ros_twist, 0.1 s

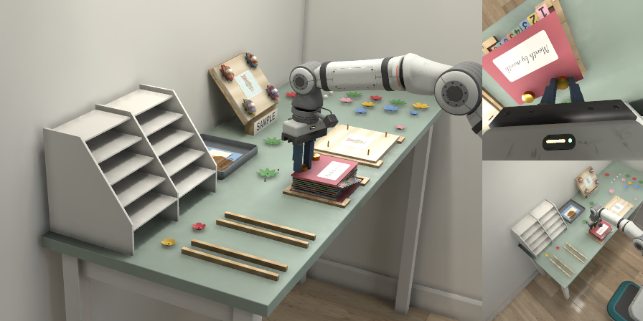R 728 -129 61, 0 0 -100, 40 92 0, 23. Base. Camera 153 1552 823, 37 -84 -39, -91 -41 3

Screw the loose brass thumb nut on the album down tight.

twist: {linear: {x: 0.000, y: 0.000, z: 0.000}, angular: {x: -0.03, y: 0.02, z: -2.07}}
gripper: {position: 0.000}
cmd_vel: {linear: {x: 0.000, y: 0.000}, angular: {z: 0.00}}
